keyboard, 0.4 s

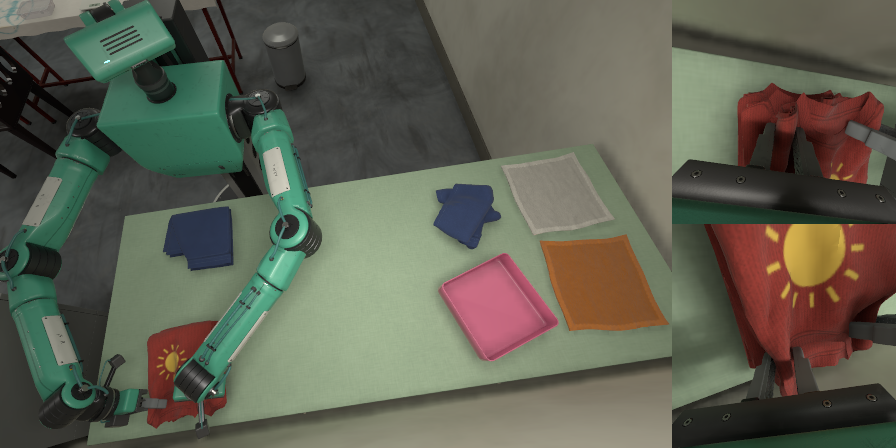R -529 884 -117, 40 91 -13, 91 -36 22, 22. L -412 886 -91, -35 91 -24, -93 -37 -6, 22. Base. Camera 947, -6 91 40, 100 6 0

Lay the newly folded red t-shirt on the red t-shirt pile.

R> a33 r41 w4 z11 L> d31 r41 w12 z11
